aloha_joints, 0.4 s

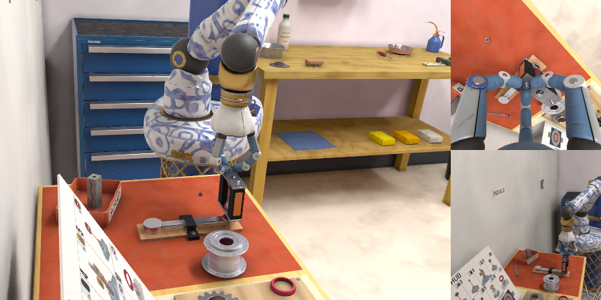R joints 110 -44 117 98 43 65 -47, 483 213 116, 0 0 -100, 76 65 0, 15, tips 0 -15 132, 13 8 132, -13 7 132. Torso joints 509. Base. Camera 1398 366 555, -91 -16 -39, -21 97 9
[1.923, -0.776, 2.042, 1.714, 0.754, 1.136, -0.812, 0.10, 0.000, -0.015, 0.132, 0.013, 0.008, 0.132, -0.013, 0.007, 0.132, 0.509, 0.000, 0.000, 0.000]

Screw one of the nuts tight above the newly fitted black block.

[2.023, -0.673, 2.225, 1.713, 0.603, 1.056, -1.622, 0.10, 0.000, -0.015, 0.132, 0.014, 0.008, 0.132, -0.013, 0.007, 0.132, 0.509, 0.000, 0.000, 0.000]
